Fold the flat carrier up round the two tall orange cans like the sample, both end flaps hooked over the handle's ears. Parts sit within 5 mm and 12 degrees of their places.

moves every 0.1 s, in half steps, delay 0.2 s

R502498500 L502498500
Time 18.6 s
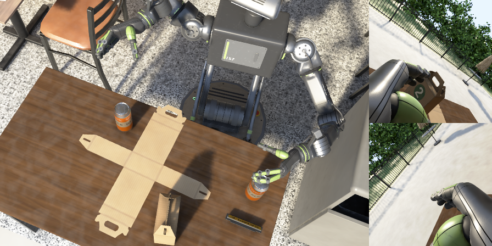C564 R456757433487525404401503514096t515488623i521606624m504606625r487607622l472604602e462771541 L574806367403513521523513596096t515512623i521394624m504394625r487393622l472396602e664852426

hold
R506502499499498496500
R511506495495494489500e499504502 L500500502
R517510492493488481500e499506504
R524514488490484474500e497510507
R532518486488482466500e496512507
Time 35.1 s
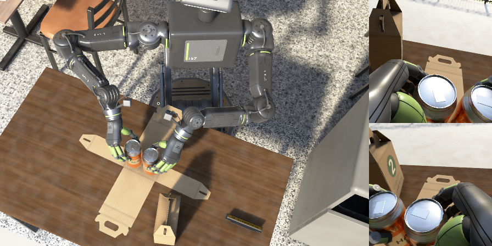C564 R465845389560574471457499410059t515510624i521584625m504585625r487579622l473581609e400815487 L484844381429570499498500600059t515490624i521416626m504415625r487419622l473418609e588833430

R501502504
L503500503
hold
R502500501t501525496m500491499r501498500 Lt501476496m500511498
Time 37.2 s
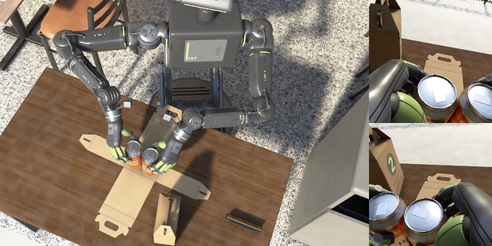C564 R465846388560574471457499410060t516510625i521585625m504585626r488579622l473581609e400815486 L483845382429570499498500600060t515490624i521416625m504415625r487419622l473418609e588834430

Rt500490500i500509500m500509500r500509500l500513498 Lt500510500i500491500m500491500r500488500l500492499
Rt500487499i500513499m500513499r500517500l500514497 Lt500513500i500488500m500488500r500485500l500489498
Rt499491500i500507500m500507500r500514500l500511497 Lt500509500i500493500m500493500r500489500
Rt499497500i500502500 Lt500503500
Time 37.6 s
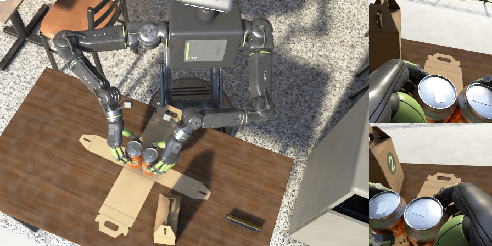C564 R465847389560574470457499410069t516505625i521590626m504589626r488583622l472586609e400815486 L483845382429570499498500600069t515495624i521411626m504411625r487415622l473414609e588834430

R495490505t500492499i500504500m500508500r500511499l500508496 L509492502t500508499i500494500m500491500r500489500l500491495
R482474510t500491499i500506500m500510500r500510500l500508496 L523480503t500508499i500493500m500490500l499490495
R469456518 L540464505i500493499l500493496
R458444522i500504499r500503500 L552448504i500496499l499495497
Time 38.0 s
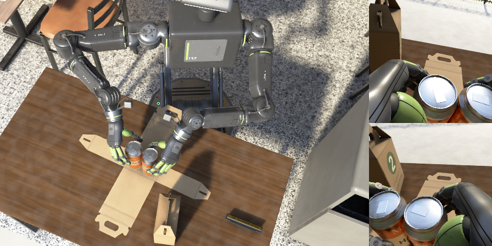C564 R465847389560574471457499410088t515495624i521598625m504598626r488598622l472598606e400815487 L484845382429570499498500600088t515505624i521402626m504402626r487402622l473404607e588834430

R458442522 L554444504
R463450519i500502499 L546454504t500501500l500499500
R477466514 L531468503l500501501
R489484507 Ll500500501
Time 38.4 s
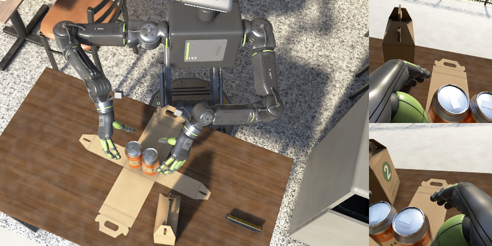C564 R457836393560574470457499410096t515487623i521605625m504607626r487607622l472604602e400811495 L493836382429570499498500600096t515512623i521395624m504394625r487394622l472396602e597829429

L504494501l500499500
hold
hold
hold
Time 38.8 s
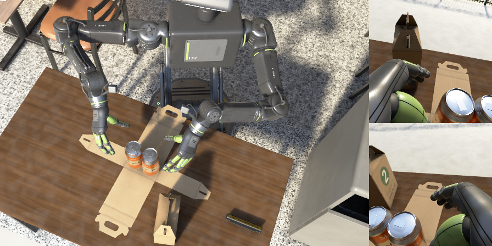C564 R453832394561574471457499410096t515487623i521605624m504607626r487607622l472604602e399810498 L497832382429570499498500600096t515512623i521394624m504394625r487394622l472397603e600827430

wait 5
Li498500500m500511501r500504501
Li496500500m500536491r500528499l501513506
Li495500500m501556469r502560477l505546502
Li496500500m502549455r503560451l507564478
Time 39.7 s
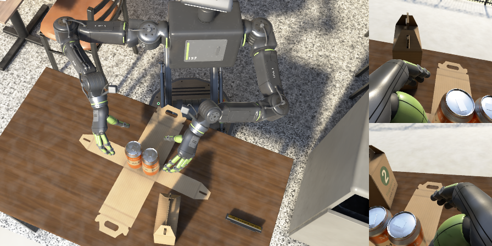C564 R453832394561574471457499410096t515487623i521605624m504607626r487607622l472604602e399810498 L497832382429570499498500600096t515512623i521394624m504395626r487394622l472396602e600827430

Lm501527463r501535449l505550454
Lr501510469l502520458
Lm501502493l500502477
Lm501501494r501500498l501500495
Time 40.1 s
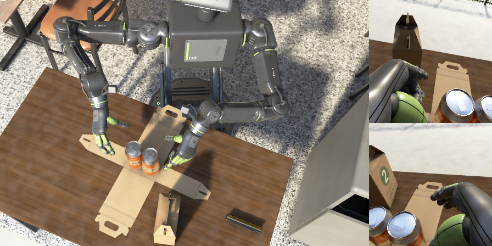C564 R453832394561574471457499410096t515487623i521605624m504607626r487607622l472604602e399810498 L497832382429570499498500600073t515512623i516395624m505455585r489460580l478460584e600827430

Lm501500495r500499496l501500497
Ri499500500m500498500 Lm500500497r500499496
Ri498500500m500481498r500489501l500498501 Lr500500498
Ri496500500m501452483r500458494l501478507 Lr500500499l500500499
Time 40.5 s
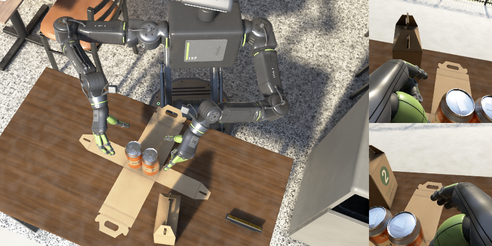C564 R453832394561574471457499410096t515487623i521605624m504607626r487607622l472604602e399810498 L497832382429570499498500600072t515512623i515394624m506457575r490460569l479462562e600827430

Ri495500500m502442459r502440471l505446496
Rm502459453r503447447l507438469
Rr503474451l506459454
Rm501497486r502494472l502487462
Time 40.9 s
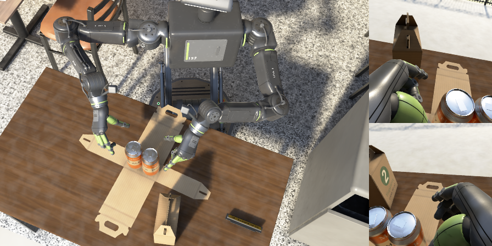C564 R453832394561574471457499410087t515487623i518606624m504572618r487579621l473591608e399810498 L497832382429570499498500600072t515512623i515394624m506457575r490460567l479461560e600827430

Rm500499495r500500492l500500484
Rt500502501i500499501r500500498l500501494 Lt500499501i500503501
R491502506503500505500t500516501i500489501m500500499l501501497 L511504495499504494500t500488502i499517500
R475512514505500513500t500517499 L527512485497508486500t500487501i499517499
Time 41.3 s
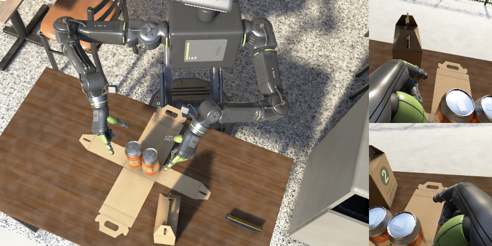C564 R453832394561574471457499410072t515488623i516606624m506544576r490540567l478538564e399810498 L497832382429570499498500600072t515512623i515394624m506457575r490460567l479461560e600827430

R458522520508500519500i499485496 L544520475495510481500t500486501i500514495
R447528527512500524500t500509492i499486488 L554526469496514474500i501513483
R441530528513500528500t501511485i501486483 L557528464495516470500
R439532529513500528500t501511493i500494499r500500499l500500499 L559528463495516468500t500500497i500503492
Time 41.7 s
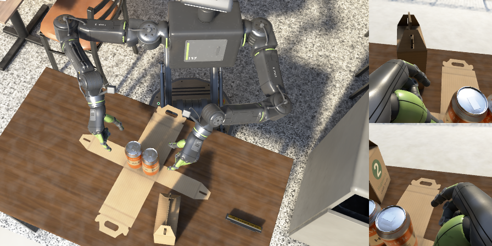C564 R448835397554580474457499410049t515504623i515593624m506544574r490540566l479539560e399809501 L502835379435576500503502600051t515500625i515412623m506457575r490460567l479461560e603826430

R437532529513500528500t500511497i501491499m500500497r500500498l500500498 L559530463495516468500t500496494i500500497
R437534529513500528500t499501496i500499497m500499500r500501500l500499500 L559528463493516471500t501490486
R439536529513500530500t500505496i501493493m500500499r500501499l500500499 L557530464493516471500t501488489i500502499r500500499
R441540528511500530500t501511495i502490494m500500497r500500498l500500498e502498518 L557532464493516471500t501488499i501508497m500500497r500500498l500500498
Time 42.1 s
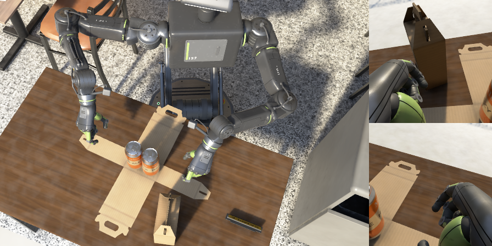C564 R433843404537591482457500410030t516517613i515579616m506544574r490540565l479539559e400806507 L515842370455589504516504599042t515495623i515421610m506457575r490460567l479461560e606822430

R446548525513502528500t500497501i500501500m500500501r500500501l500500501e501498512 L556542466495516468500t500501499i500500499m500500499r500500499l500499500
R454558521512500524500t500494497i499506498m500500502l500500501 L552552469495516468500t499501496i500500499l500500501
R461566519509500522500t500491498i499509499 L544566475494516473500t499502491i499495501m500500502r500500501l500500501
R473570515507500519500 L535580484494514475500m500500501
